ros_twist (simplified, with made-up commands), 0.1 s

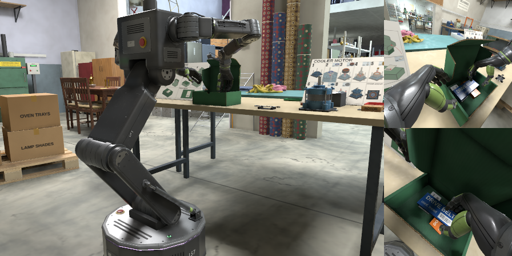R 534 -18 870, -24 16 -96, 95 25 -19, 46, tips 15 19 124, 21 75 125, 4 86 127, -13 89 122, -28 77 109. L 535 168 926, -14 -75 -65, -96 26 -10, 49, tips 15 -14 124, 21 -79 125, 4 -79 125, -12 -79 122, -28 -82 110. Base. Camera -918 -1080 968, 74 65 -18, 66 -75 -1

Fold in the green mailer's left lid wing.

right_twist: {linear: {x: -0.128, y: -0.049, z: 0.151}, angular: {x: 0.17, y: -0.36, z: 0.19}}
right_gripper: {position: 0.043}
right_thumb: {thumb_x: 0.000, thumb_y: 0.000, thumb_z: 0.000}
right_index: {index_x: 0.000, index_y: 0.000, index_z: 0.000}
right_middle: {middle_x: 0.000, middle_y: -0.040, middle_z: -0.004}
right_ring: {ring_x: 0.004, ring_y: -0.045, ring_z: 0.001}
right_little: {little_x: 0.000, little_y: 0.000, little_z: 0.000}
left_twist: {linear: {x: -0.007, y: 0.000, z: 0.004}, angular: {x: 0.00, y: 0.00, z: 0.00}}
left_gripper: {position: 0.043}
left_thumb: {thumb_x: 0.000, thumb_y: -0.011, thumb_z: 0.000}
left_index: {index_x: 0.000, index_y: 0.000, index_z: 0.000}
left_middle: {middle_x: 0.000, middle_y: 0.000, middle_z: 0.000}
left_ring: {ring_x: 0.000, ring_y: 0.000, ring_z: 0.000}
left_little: {little_x: 0.000, little_y: 0.014, little_z: 0.000}
cmd_vel: {linear: {x: 0.000, y: 0.000}, angular: {z: 0.00}}
